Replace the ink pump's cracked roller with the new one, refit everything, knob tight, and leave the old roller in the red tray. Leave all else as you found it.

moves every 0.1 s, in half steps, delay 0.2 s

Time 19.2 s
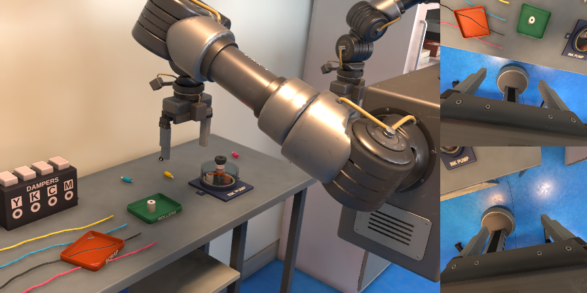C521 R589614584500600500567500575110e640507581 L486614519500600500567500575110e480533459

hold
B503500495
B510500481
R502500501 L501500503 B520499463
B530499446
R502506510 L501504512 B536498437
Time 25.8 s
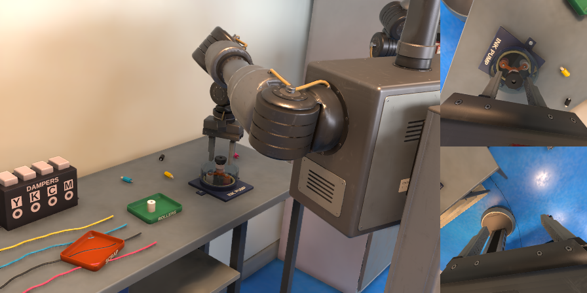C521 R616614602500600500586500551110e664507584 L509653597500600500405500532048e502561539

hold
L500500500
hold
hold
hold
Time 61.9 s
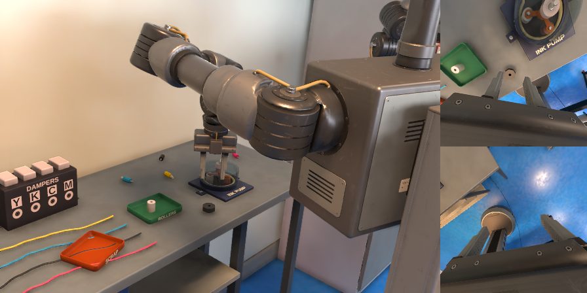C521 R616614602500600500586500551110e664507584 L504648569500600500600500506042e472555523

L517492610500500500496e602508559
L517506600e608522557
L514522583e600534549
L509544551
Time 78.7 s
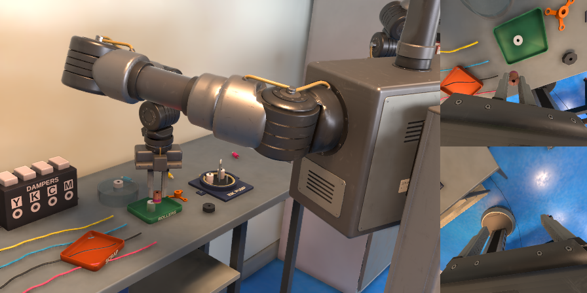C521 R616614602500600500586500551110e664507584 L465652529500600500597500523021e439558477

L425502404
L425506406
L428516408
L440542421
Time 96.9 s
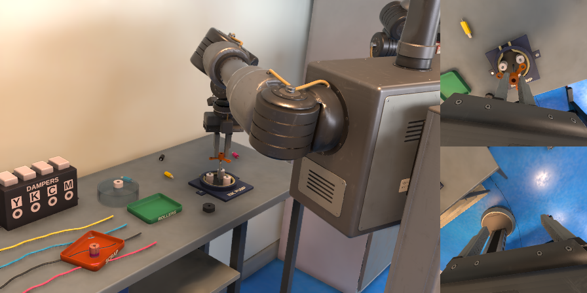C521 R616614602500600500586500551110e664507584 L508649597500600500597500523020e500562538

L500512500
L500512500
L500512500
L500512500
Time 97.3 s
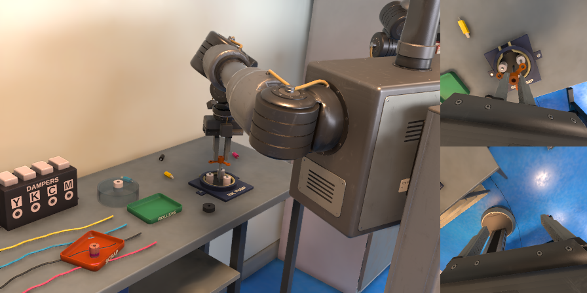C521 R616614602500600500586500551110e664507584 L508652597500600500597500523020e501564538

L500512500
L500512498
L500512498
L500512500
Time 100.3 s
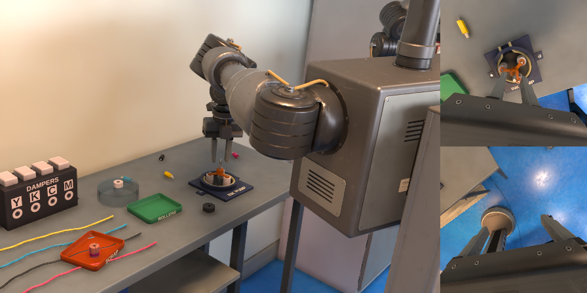C521 R616614602500600500586500551110e664507584 L507649596500600500597500523034e498561538

L397492455
L391504454500502500500
L394504452
L394504452
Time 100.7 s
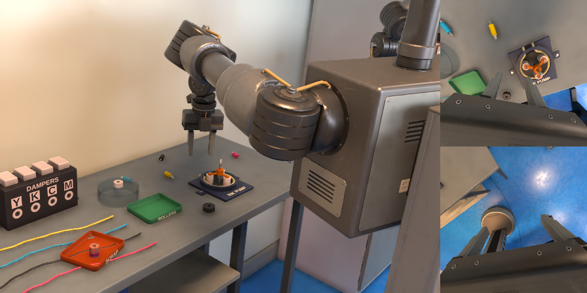C521 R616614602500600500586500551110e664507584 L485646587500600500597500522048e482557530

L394504452e440490456
L394504452e446496457
L393504454e452496459
L392506452
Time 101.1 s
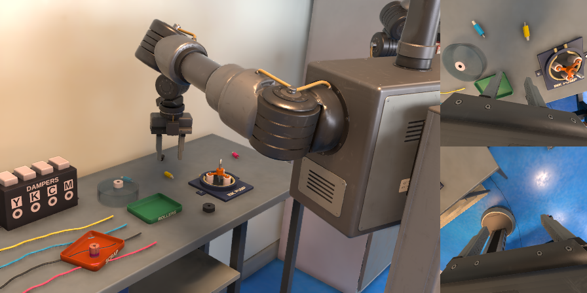C521 R616614602500600500586500551110e664507584 L467647579500600500598500522048e469556520

L395506454500502500500
L403520458
L418536463
L448544476
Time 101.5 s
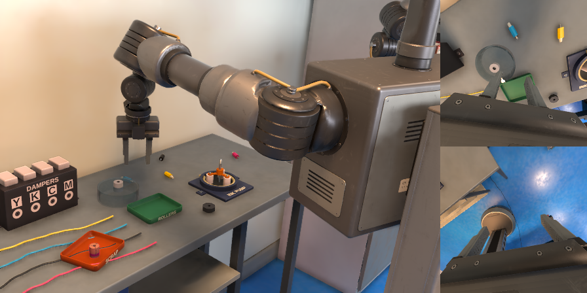C521 R616614602500600500586500551110e664507584 L446649570500600501598500521048e461557513

L475540490
L494528499
L500514500
hold
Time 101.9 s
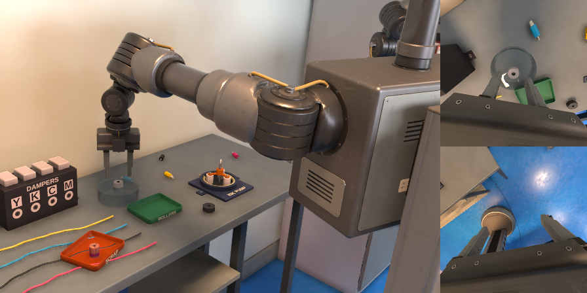C521 R616614602500600500586500551110e664507584 L438657567500600500598500521048e459563512

hold
L500500500
hold
L500500500
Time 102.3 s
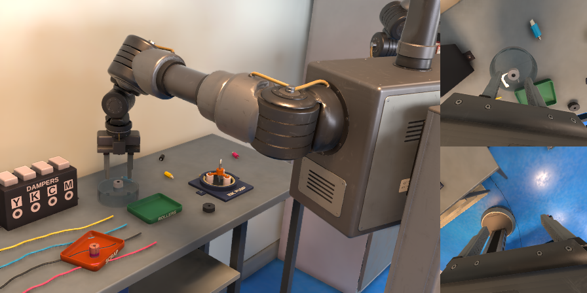C521 R616614602500600500586500551110e664507584 L439657566500600500598500521048e459564512

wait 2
L500514500500500500490
L500526500
L500532500
L500524500
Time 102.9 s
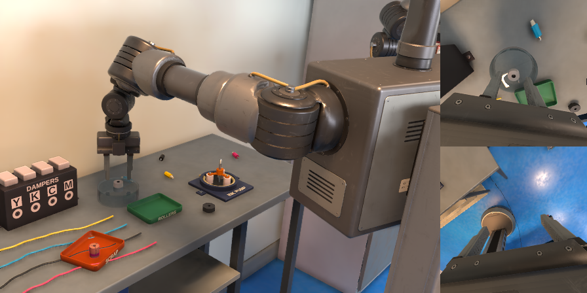C521 R616614602500600500586500551110e664507584 L439660567500600500598500521038e460566513

L500514500
hold
hold
L500500500500500500481
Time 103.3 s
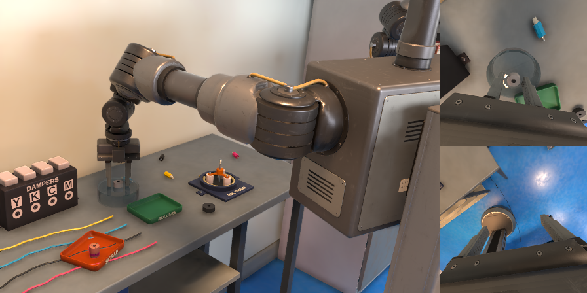C521 R616614602500600500586500551110e664507584 L439663567500600500598500521038e460568513

L500500500
hold
hold
hold
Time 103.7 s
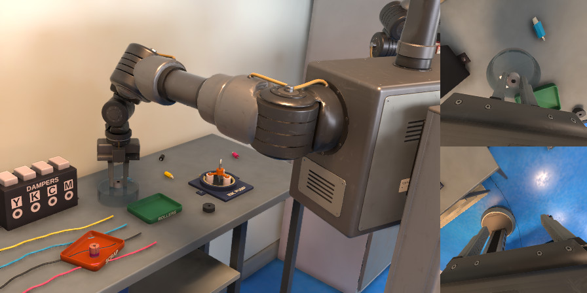C521 R616614602500600500586500551110e664507584 L439663567500600500598500521025e460568513

hold
L500494500
L500488500
L500476500
L500464498500502500500
L504434501500504500500
L513410505500504500500
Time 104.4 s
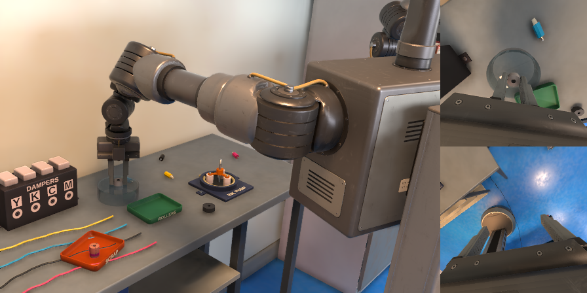C521 R616614602500600500586500551110e664507584 L439660567500600500598500521025e459565512

L537402516500506500500
L562416524498506500500
L586444537498506500500
L599470542498506500500
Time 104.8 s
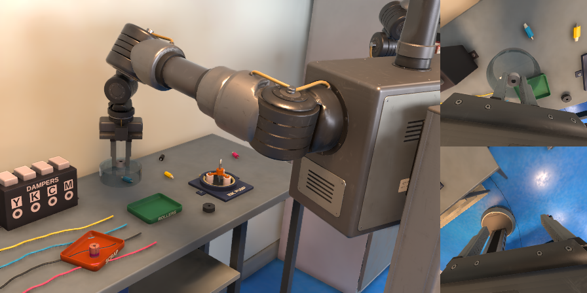C521 R616614602500600500586500551110e664507584 L443643569500600501598500518025e460554512

L607490546
L606494548500506498500
L609498546500506498500
L607498546500506500500
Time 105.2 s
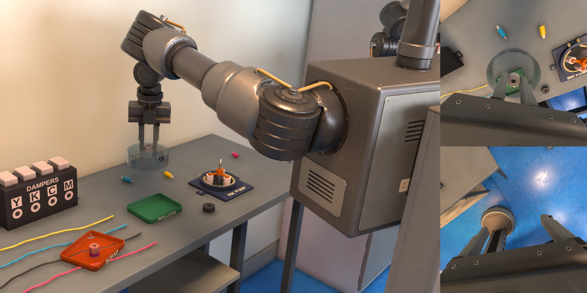C521 R616614602500600500586500551110e664507584 L463637577500600500599500514025e469551519

L609498546500506500500e567500548
L609498546500506500500e574490545
L609498546500506500500e582490545
L605502546e585498541
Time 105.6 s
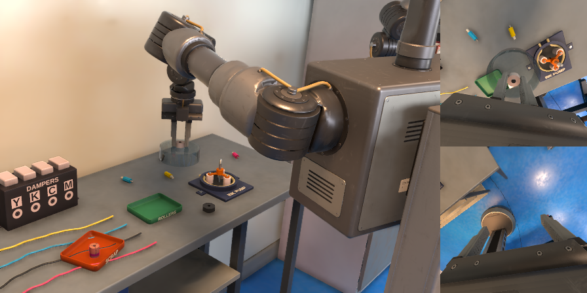C521 R616614602500600500586500551110e664507584 L484637586500600500599500510025e482551529

L593518541502504500500
L575538533502504500500
L545548520
L520546511
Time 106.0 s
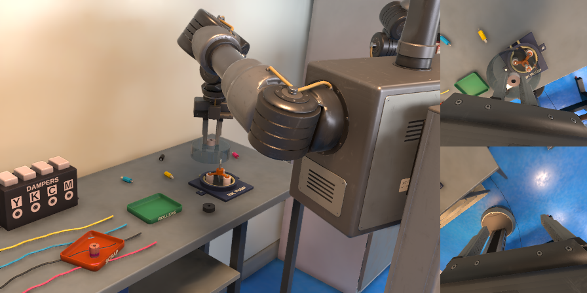C521 R616614602500600500586500551110e664507584 L504639595499600500600501507025e498554537

L502530502
L498516500
hold
hold
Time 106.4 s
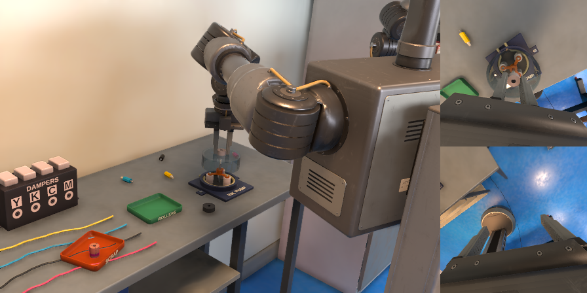C521 R616614602500600500586500551110e664507584 L508647597500600500600500506025e501559538

hold
hold
L500500498
hold
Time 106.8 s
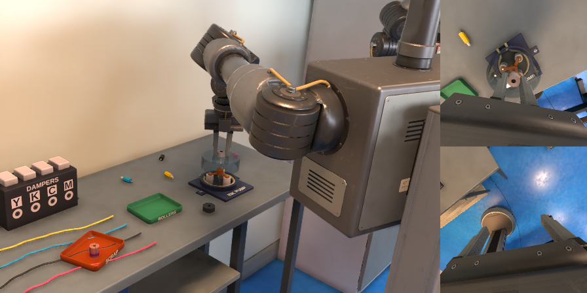C521 R616614602500600500586500551110e664507584 L509647597500600500600500506025e501559538

hold
L500500500
L500504500
L500506500
L500510500
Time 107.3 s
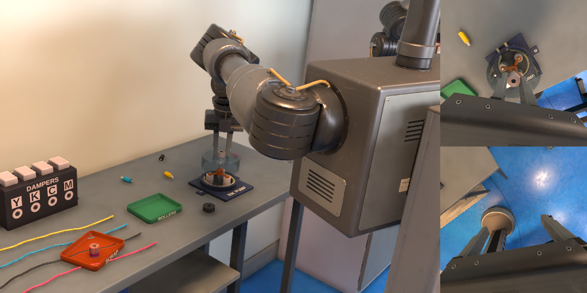C521 R616614602500600500586500551110e664507584 L509647597500600500600500506025e500559538

L500510500
L500512498
L500512500
L500512500
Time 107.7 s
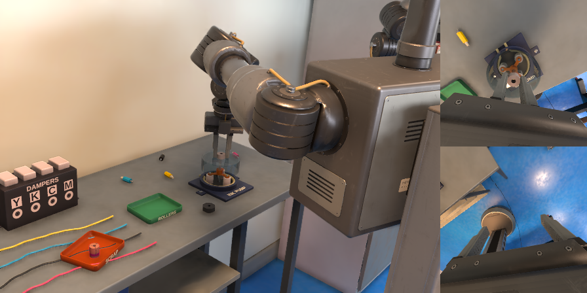C521 R616614602500600500586500551110e664507584 L509650597500600500600500506025e501561538

L500512500
L498512500
L498512500
L500510500
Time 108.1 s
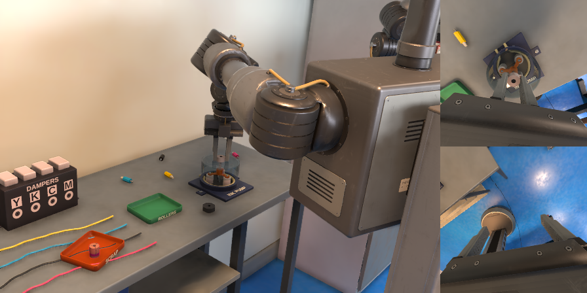C521 R616614602500600500586500551110e664507584 L509652597500600500600500506025e501563538

L500510498
L500512498
L500512500
L500512500
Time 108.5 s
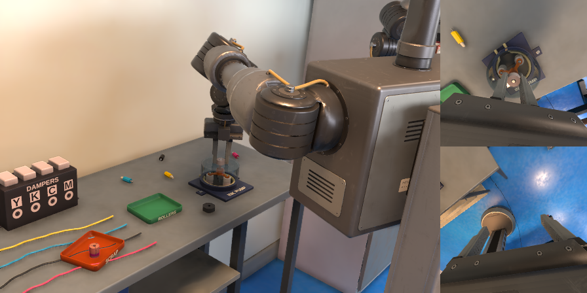C521 R616614602500600500586500551110e664507584 L508654597500600500600500506025e501564539

L500512500
L500508500
hold
L500502500
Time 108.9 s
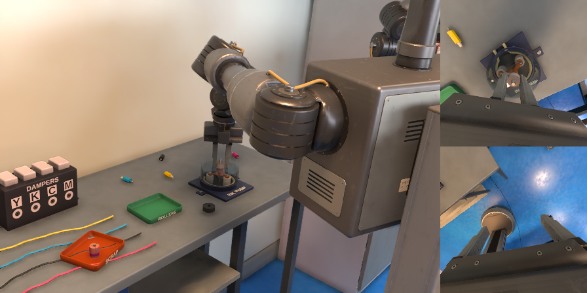C521 R616614602500600500586500551110e664507584 L509657597500600500600500506025e502566539

hold
hold
L500502500500500500513
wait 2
L498500500
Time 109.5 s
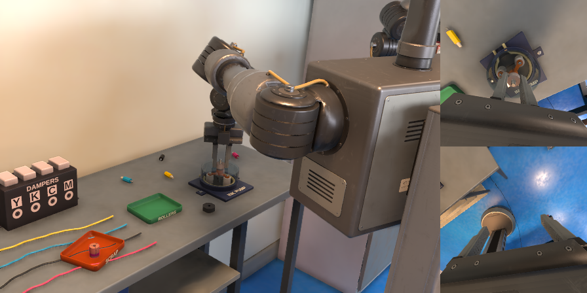C521 R616614602500600500586500551110e664507584 L509657597500600500600500506036e502566539

L498496500
L500490498
L500482498
L500466500
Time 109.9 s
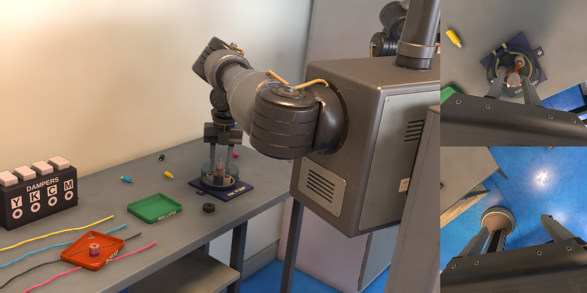C521 R616614602500600500586500551110e664507584 L508657597500600500600500506038e502566539

L498454491498500500517
L495450466
L489458438500500500500e418448463
L484478415e400460451
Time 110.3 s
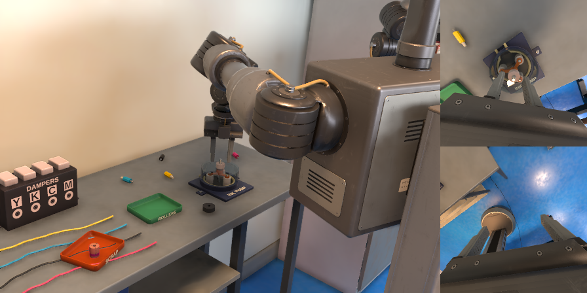C521 R616614602500600500586500551110e664507584 L508649595500600500600500506046e497560537

L482498398e399478445
L483510392
L484518396
L487534403
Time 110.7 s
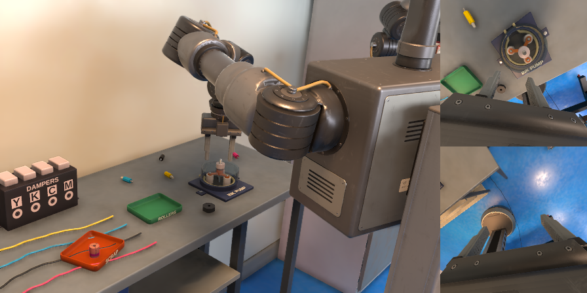C521 R616614602500600500586500551110e664507584 L505646579499600500600500506055e478554527

L488552417
L491570439
L494572462
L498560481e494534499
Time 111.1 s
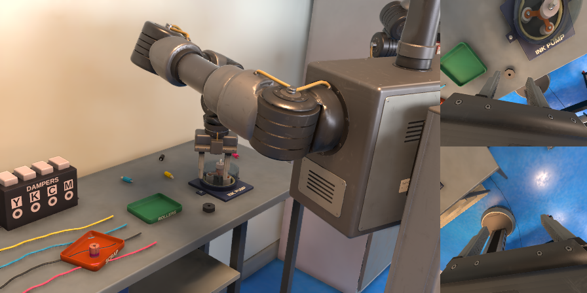C521 R616614602500600500586500551110e664507584 L503654561500600500600500506055e466560519

L497538493e498518502
L500520500e502512502
L500510500
L500502500
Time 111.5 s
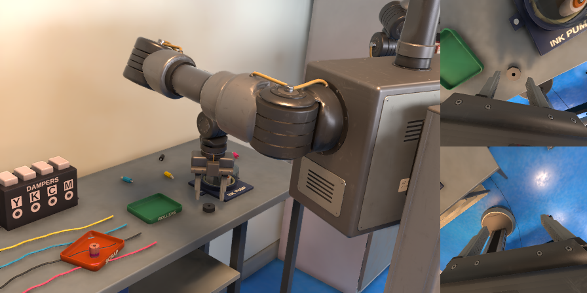C521 R616614602500600500586500551110e664507584 L502665557500600500600500506055e466566519

hold
hold
hold
L500508498500498500500
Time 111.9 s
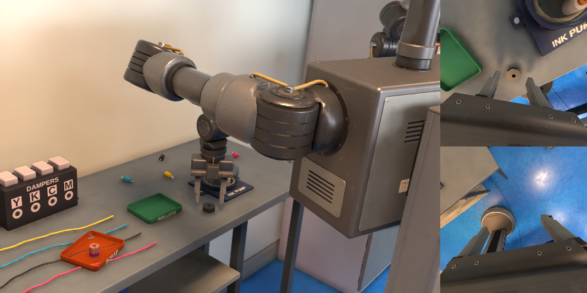C521 R616614602500600500586500551110e664507584 L502665557500600500600500506055e466566519

L500516498500496500490
L500526498
L500530498
L500526498
L500516500
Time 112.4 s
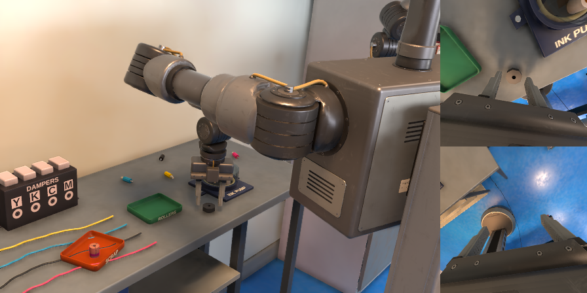C521 R616614602500600500586500551110e664507584 L502669557500600500600500508045e466570519

hold
L500502500
hold
L500500500500500500483
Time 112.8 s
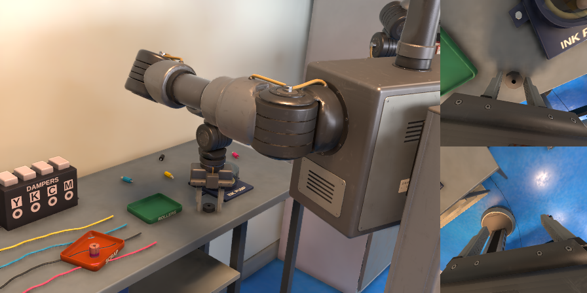C521 R616614602500600500586500551110e664507584 L502672557500600500600500508045e466571519

hold
hold
hold
hold
hold
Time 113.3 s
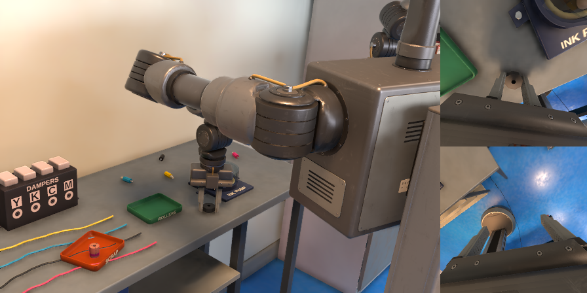C521 R616614602500600500586500551110e664507584 L502672557500600500600500508033e466572519

L500500500500500500495
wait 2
L500494498
L500488498500498500500
L498476500500494500500
L500464502500490500500
L501438504500482500500
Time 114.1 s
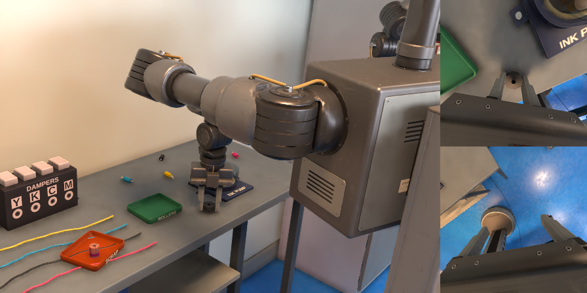C521 R616614602500600500586500551110e664507584 L502670557500600500600500510033e466570519

L502416511500476500500e500442498
L505406532500472500500e511438506
L510412556500470500500e530444521
L515436581500470500500e551464538
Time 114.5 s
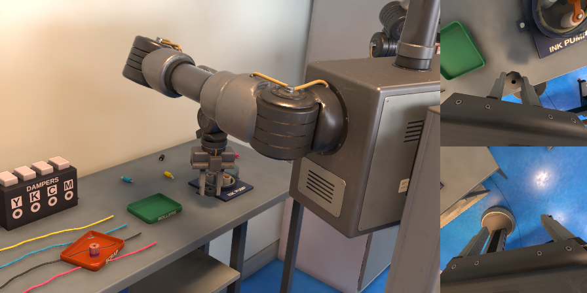C521 R616614602500600500586500551110e664507584 L503653561500600500596500527033e466560518

L515462598500470500500e569482550
L518480606500470500500
L517488608500470500500
L516494602502472500500
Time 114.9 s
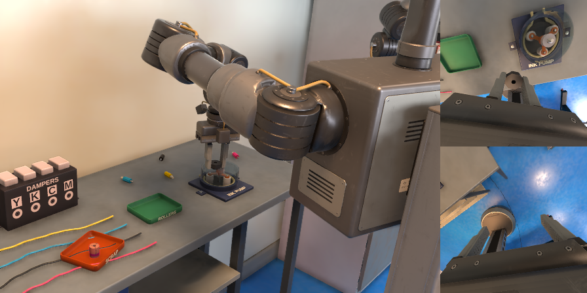C521 R616614602500600500586500551110e664507584 L505646578500600499590500544033e478556527

L515500591502476500500
L511512564502484502500
L504522536
L499522512502498500500
